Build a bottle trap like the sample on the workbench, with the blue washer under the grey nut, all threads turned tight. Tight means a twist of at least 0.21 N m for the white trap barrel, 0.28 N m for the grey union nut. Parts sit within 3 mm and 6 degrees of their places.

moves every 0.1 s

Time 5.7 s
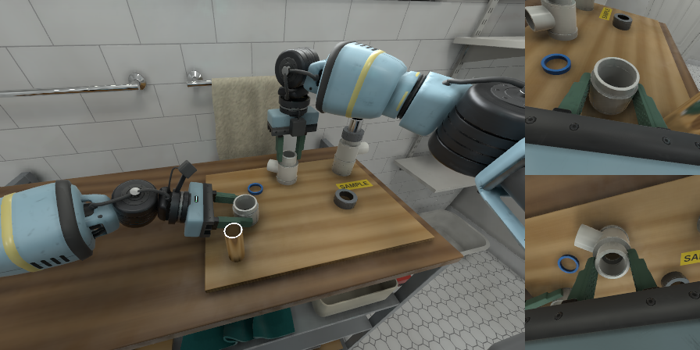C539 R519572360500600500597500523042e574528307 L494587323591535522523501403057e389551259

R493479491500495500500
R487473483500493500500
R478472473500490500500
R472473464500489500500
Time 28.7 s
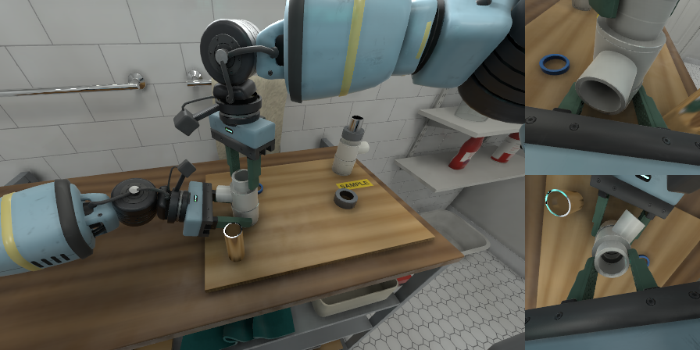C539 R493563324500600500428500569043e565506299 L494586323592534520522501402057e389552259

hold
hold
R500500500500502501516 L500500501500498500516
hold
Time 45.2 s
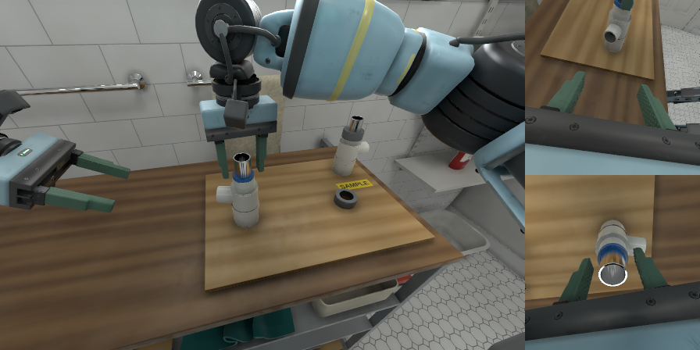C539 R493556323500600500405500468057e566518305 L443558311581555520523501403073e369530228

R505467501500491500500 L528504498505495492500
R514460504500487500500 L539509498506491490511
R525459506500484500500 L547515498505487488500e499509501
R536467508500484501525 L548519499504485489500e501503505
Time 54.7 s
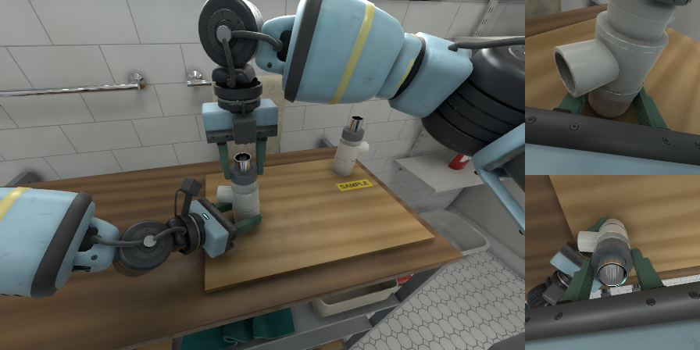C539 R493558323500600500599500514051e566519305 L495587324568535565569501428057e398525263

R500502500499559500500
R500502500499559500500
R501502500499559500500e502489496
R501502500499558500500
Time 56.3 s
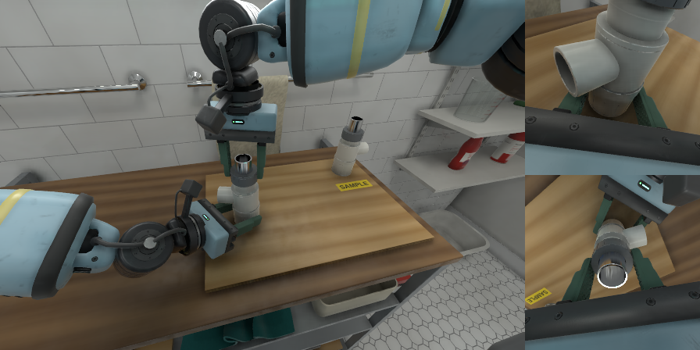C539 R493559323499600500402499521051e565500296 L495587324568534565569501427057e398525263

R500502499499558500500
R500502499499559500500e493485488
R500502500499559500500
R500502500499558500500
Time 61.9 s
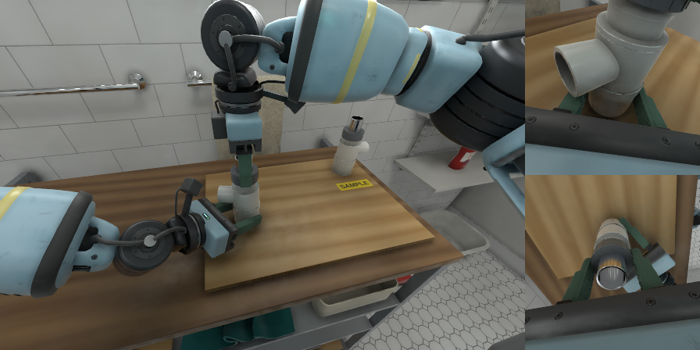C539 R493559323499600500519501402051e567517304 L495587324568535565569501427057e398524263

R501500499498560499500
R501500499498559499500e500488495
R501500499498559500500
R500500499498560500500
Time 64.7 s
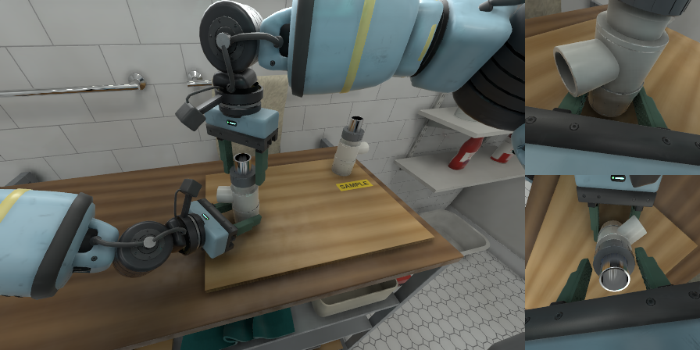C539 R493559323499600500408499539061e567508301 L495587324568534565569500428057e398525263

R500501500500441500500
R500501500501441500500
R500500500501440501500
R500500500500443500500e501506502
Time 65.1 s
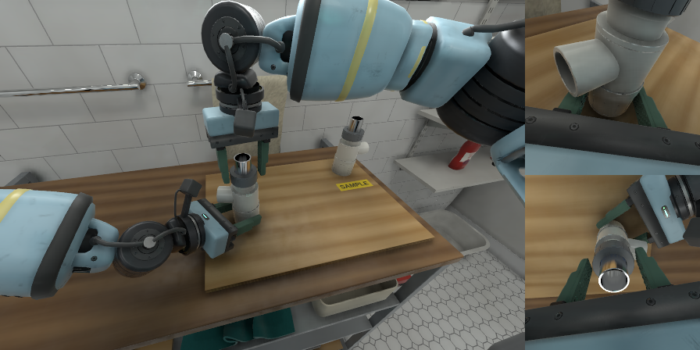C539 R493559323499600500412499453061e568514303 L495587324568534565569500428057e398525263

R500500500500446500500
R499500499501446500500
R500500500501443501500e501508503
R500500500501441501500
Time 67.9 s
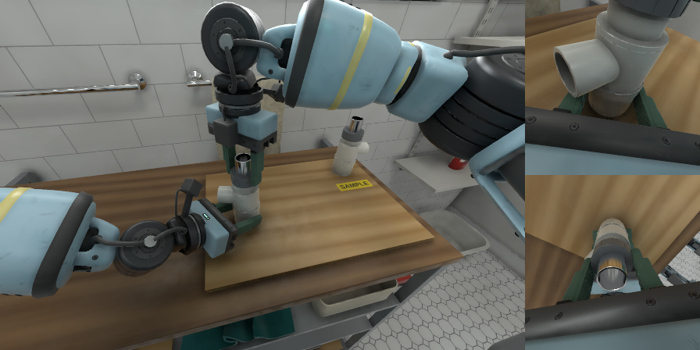C539 R493559323499600499574500432051e567521306 L495587324568535565569501427057e398525263

R501500500499560499500
R501500500499559499500
R501500500499560499500e501489496
R501500500499560499500
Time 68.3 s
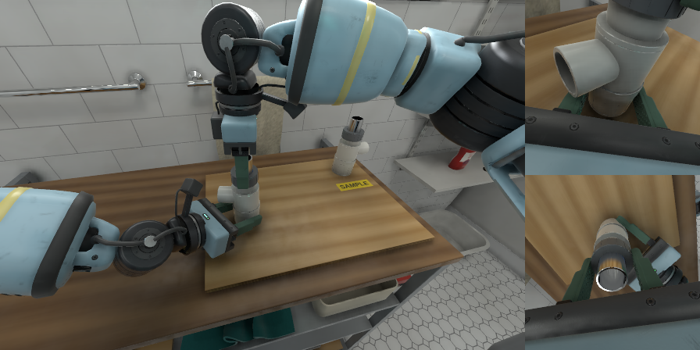C539 R493560323498600500493500400051e567517304 L495587324568535564569501427057e398525263

R501500499498559499500
R501500499498559499500e500489495
R501500499498559499500
R500500499498560500500
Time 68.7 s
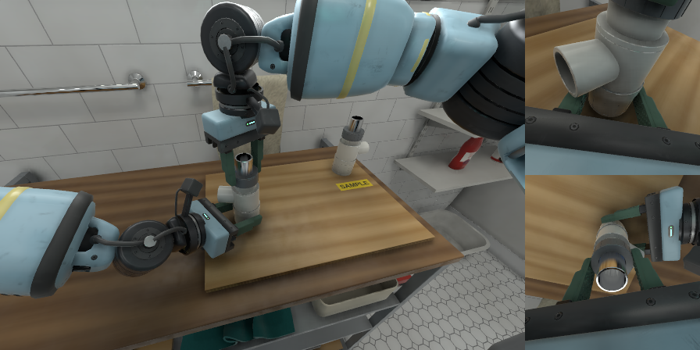C539 R493559323499600501418500442051e567512302 L495587324568535565569501427057e398524263

R500500499498560500500
R500500499499559500500e500486493
R500500499499559500500
R500500499499560500500
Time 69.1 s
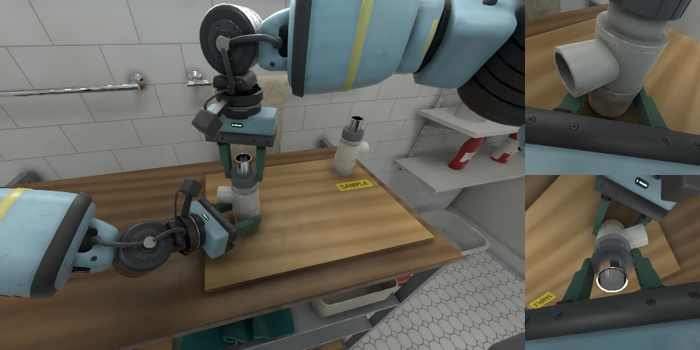C539 R493560323500600501404499527051e567507300 L495587324568535565569501427057e398525263

R500500499499560500500
R500500499499559500500e497486492
R500500499499559500500
R500500500499560500500
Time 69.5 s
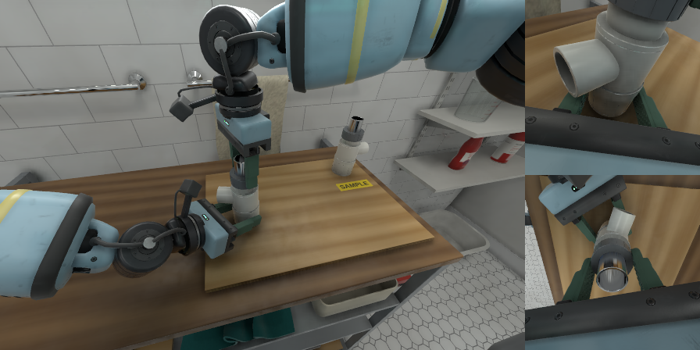C539 R493560323500600500461500592051e565501297 L495587324568534565569501427057e398525263

R500500500499560500500
R500500500500546500500
R500500500500522500500
R500500500500506500500
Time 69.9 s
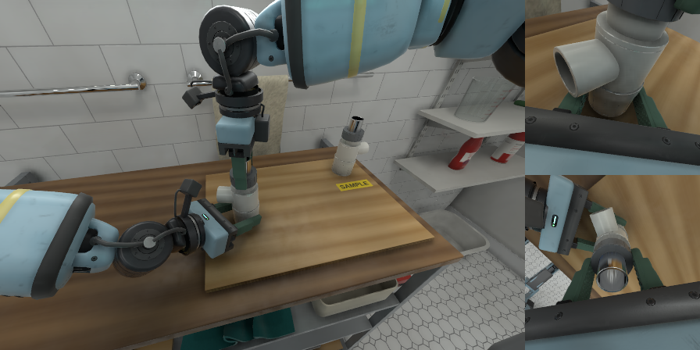C539 R493560323500600500513500599051e564498294 L495587324568534565569500428057e398525263

hold
hold
R500500500500500500510
hold
hold
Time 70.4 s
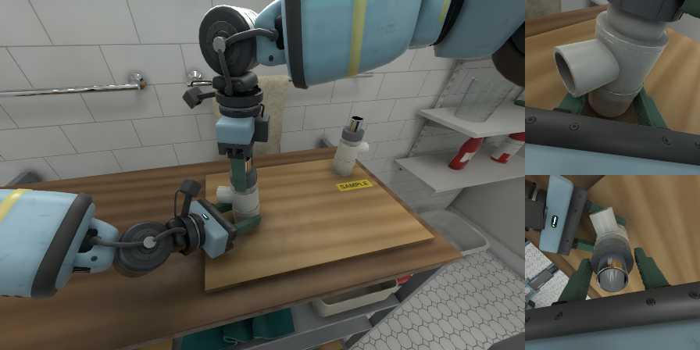C539 R493560323500600500513500599061e564498294 L495587324568534565569500428057e398525263

hold
R500500500500486500500
R500500500500463500500
R500500500500447500500e506519512
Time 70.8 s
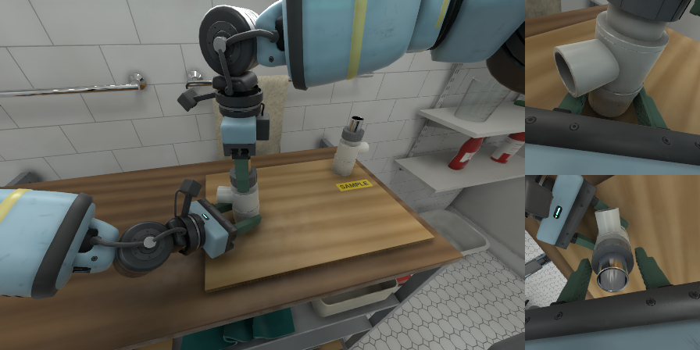C539 R493560323500600500497500600061e565500295 L495587324568534565569500428057e398525263

R500500500501441500500
R500500500501440500500
R500500500501441500500
R500500500500441500500
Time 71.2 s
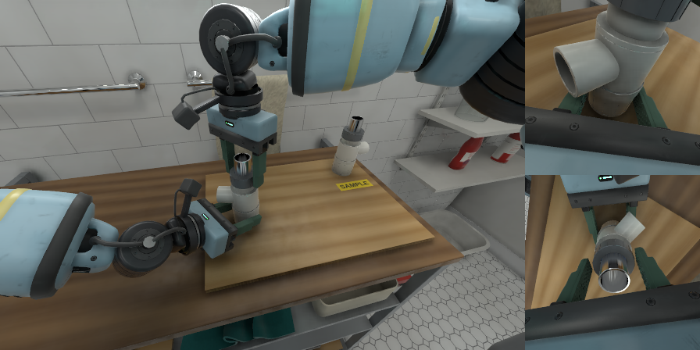C539 R493560323499600500415499553061e567507300 L495587324568534565569500428057e398525263

R500500500500440500500
R500500500501440501500
R500500500501441501500e502509504
R500500499501441500500
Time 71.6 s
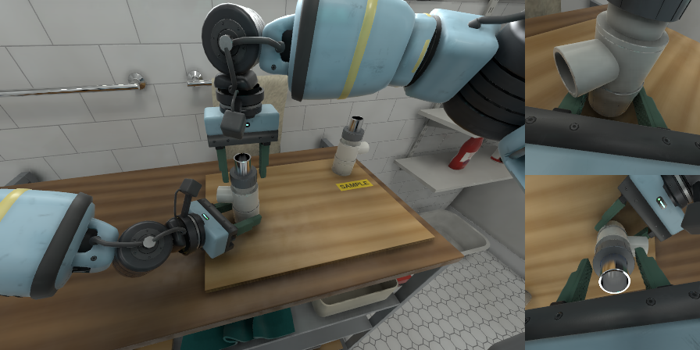C539 R493560323499600500402499478061e568512302 L495587324568534565569500428057e398525263

R499501499501440500500
R499500500500442500500e501506502
R500500501500445500500
R500500500500454500460
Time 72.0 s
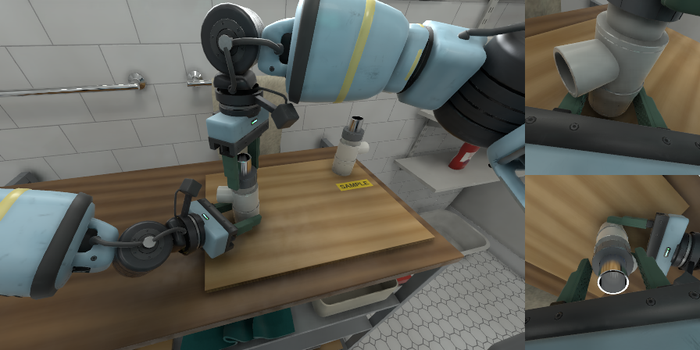C539 R493560323499600500463499407061e567516304 L495587324568534565569500428057e398525263

R500501499500474500460
R500500500500492500460
R500500500500499501490
R500500500500507500490
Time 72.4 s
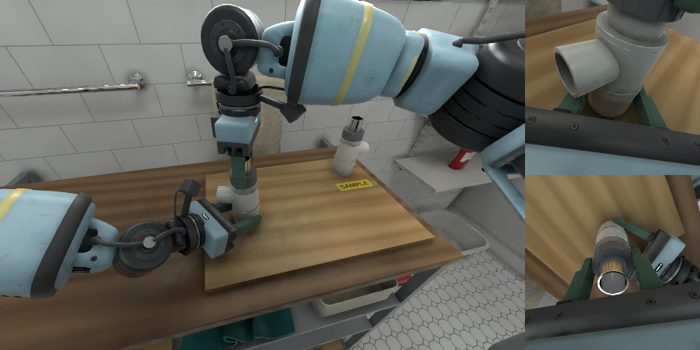C539 R493560323499600499485499401050e567517304 L495587324568534565569501428057e398525263

R500500500500528500490e501492497
R500500500500547500500
R500500500500555500500
R500500500499556499500
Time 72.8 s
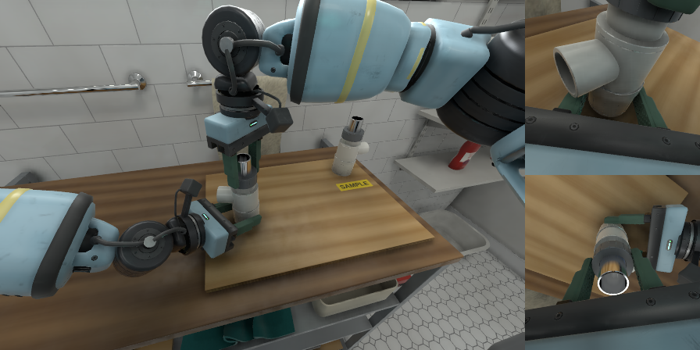C539 R493560323499600500433499426050e568514303 L495587324568535565569500428057e398525263

R500500500499556499500e499487494
R500500500499552499500
R501500500499538500500
R501500500500526500500
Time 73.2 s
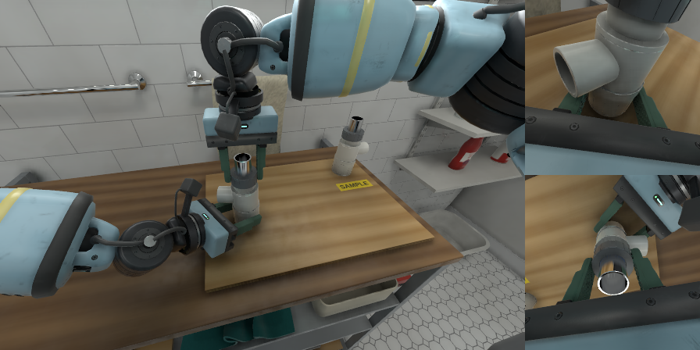C539 R493560323499600500401499489050e567509301 L495587324568535565569500428057e398525263

R501500500499521499500
R500500500499520499500
R500500501500520499500
R501500500500519500500
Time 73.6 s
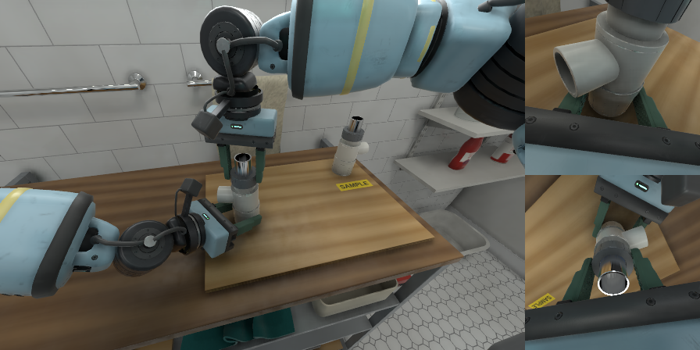C539 R493560323499600500402499520050e567508300 L495587324568535565569500427057e398525263

R501500501499519500500
R501500501499520500500
R501500500499520499500
R501500500500520499500
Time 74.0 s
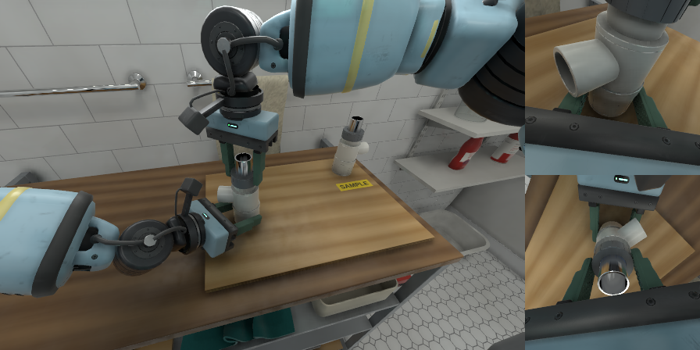C539 R493560323499600500412499547050e567507300 L495587324568535564568500427057e398525263

R501500500500521499500
R500500500499519500500e500502501
R500500500499512500500
hold
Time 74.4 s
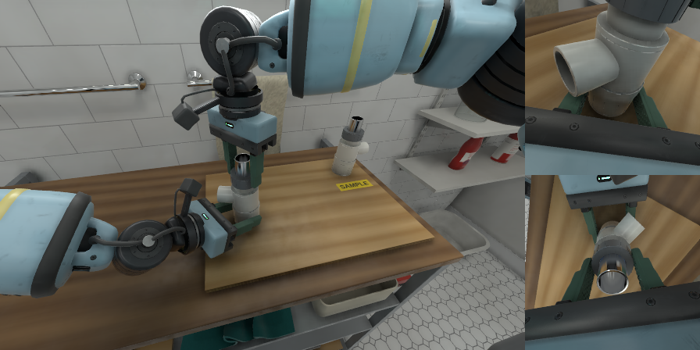C539 R493560323500600500424500565051e566507300 L495587324569535564568501426057e397525263

hold
R500500500500502500516 L499500501500498500517
hold
hold
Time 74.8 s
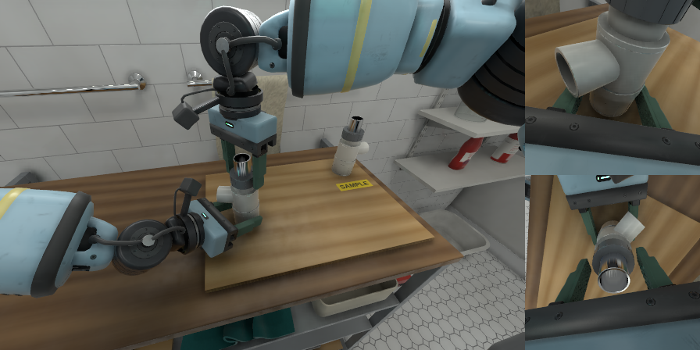C539 R493560323500600500425500566067e567507300 L494587324568535564568501427073e398525263

hold
hold
R500495500 L498499497
R500488500 L494497494
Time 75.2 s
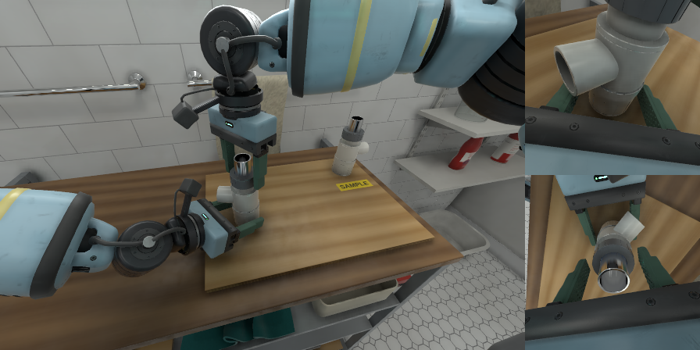C539 R493560323500600500426500567067e566506299 L495587324568535565569501427074e398525263

R501475499 L488492489
R503463497 L482487483
R508454492 L477480478
R513451486 L474475475e470491466
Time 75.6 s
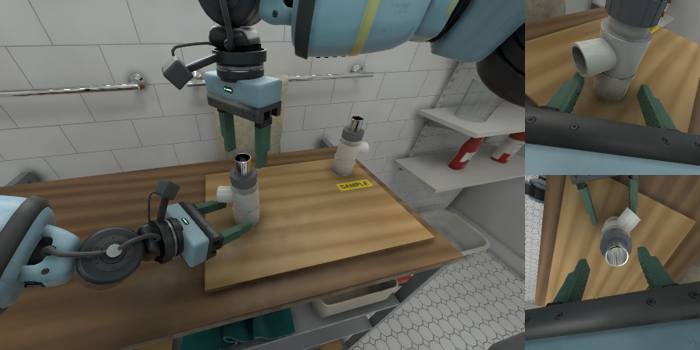C539 R495545321499600500426500567067e567501296 L487581317568535565569501428074e390520255

R517458483 L476474476e468495463
R518470483e516490492 L480474480e474496466
R514484487e513499498 L486480486e483496474
R509495492e509504502 L491487492
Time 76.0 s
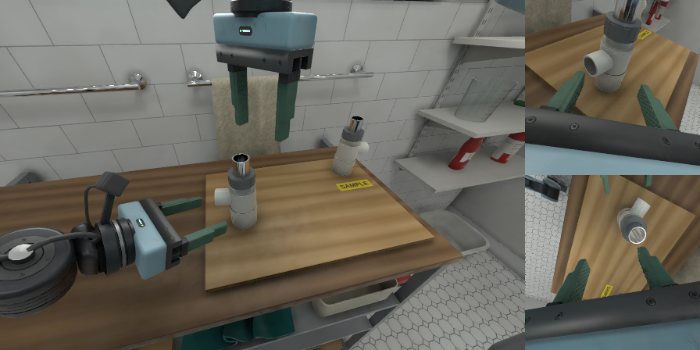C539 R502531315499600500426499567067e573496293 L478571308568535565569501428074e379518241

R504500496500500499500e504504502 L495494496
L498497499500500499500
hold
hold
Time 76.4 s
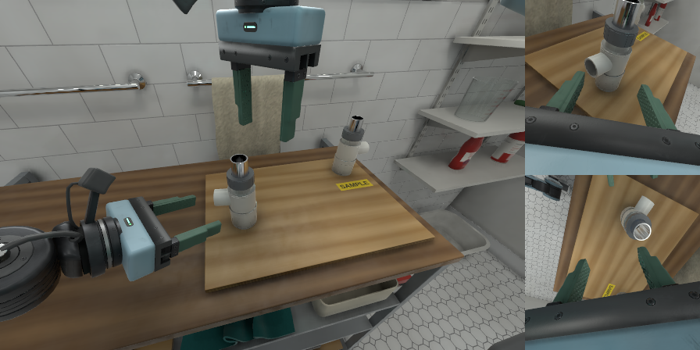C539 R503531313500600500426500567067e574497293 L477569307568534565569500428074e378517238

hold
hold
hold
hold
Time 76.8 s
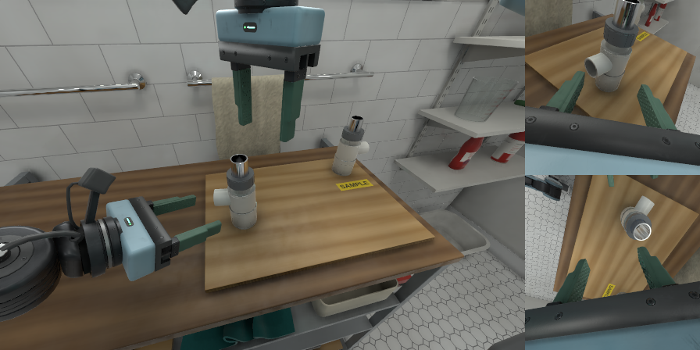C539 R503531313500600500426500567067e574497293 L477569307568534565569500428074e378517238

hold
hold
hold
hold
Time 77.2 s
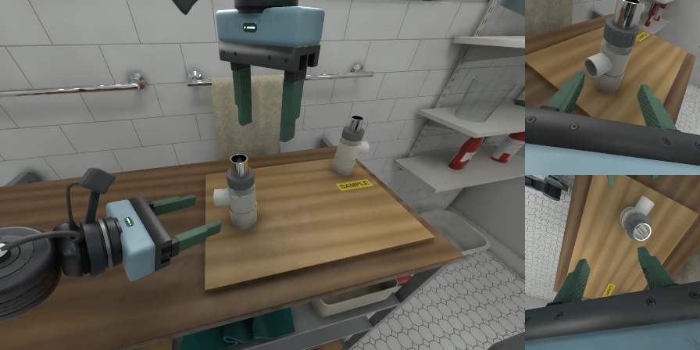C539 R503531313500600500426500567067e574497293 L477569307568534565569500428074e378517238

done
